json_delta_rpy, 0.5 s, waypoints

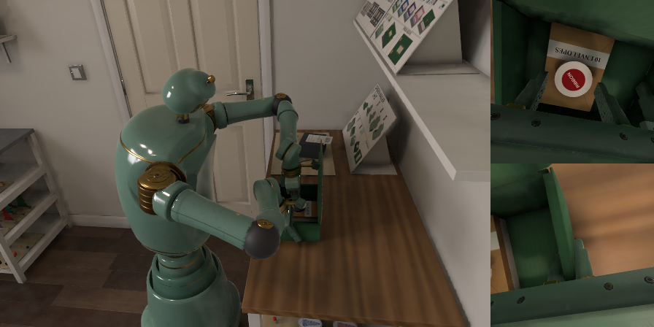R 468 -67 19, 47 0 -88, 0 -100 0, 9. L 463 75 61, 15 1 -99, 0 -100 -1, 69. Base. Camera 485 -972 845, -16 85 -51, 99 15 -7

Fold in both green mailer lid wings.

{"right": {"position": {"x": 0.5, "y": -0.6, "z": -3.2}, "rotation": {"roll": -0.1, "pitch": -0.8, "yaw": 0.0}, "grip": 0.00}, "left": {"position": {"x": -7.3, "y": 43.0, "z": 68.0}, "rotation": {"roll": -4.5, "pitch": 0.8, "yaw": -15.7}, "grip": 0.54}, "base": {"forward": 0.0, "left": -0.1, "turn_left": 0.0}}
